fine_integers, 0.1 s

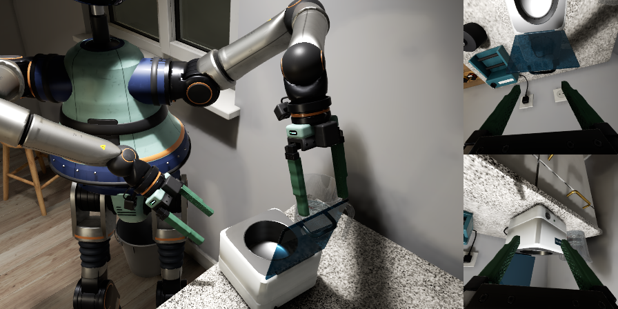R 315 251 132, 15 75 -64, -98 20 1, 80. L 459 463 334, 36 22 -91, -54 84 -1, 80. Camera 977 285 771, -83 3 -56, 1 100 4
31514,25127,13170,-14956,18518,7107,8000,45853,46278,33436,-7653,26111,1611,8000

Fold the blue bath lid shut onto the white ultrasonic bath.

31782,25894,12570,-14939,18528,7108,8000,45784,46363,32936,-7648,26113,1615,8000
